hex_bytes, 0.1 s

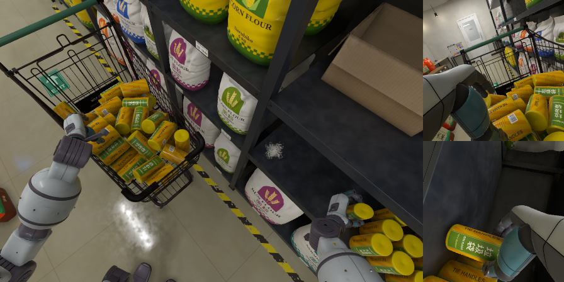R 573 860 140, 90 41 -11, 12 0 99, 50, tips 23 22 153, 30 93 154, 6 92 154. L -468 771 440, -2 93 36, 67 28 -69, 90, tips 21 -3 153, 30 -113 154, 6 -113 154. Base. Camera 1675, 1 89 46, 100 -2 0

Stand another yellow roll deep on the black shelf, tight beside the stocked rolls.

7C989E8A0800800800B478008008008008008008008008007A180E8557EC7F07763D5800800800800800800800800800800800800
